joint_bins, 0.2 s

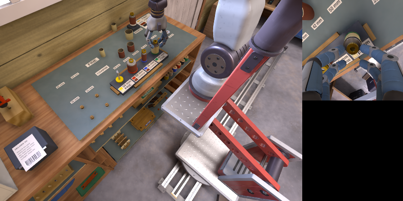R joints 7 12 138 0 30 121, 629 -40 937, 0 0 -100, -60 -80 0, 29, tips 18 -23 147, 18 23 147, -18 22 147, -18 -22 147. Torso joints 408. Base. Camera 228 465 1444, 32 -38 -87, -75 -66 1

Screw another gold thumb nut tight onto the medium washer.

133 127 129 131 128 34 58 128 128 128 128 128 128 128 128 128 128 128 128 128 128 128 128
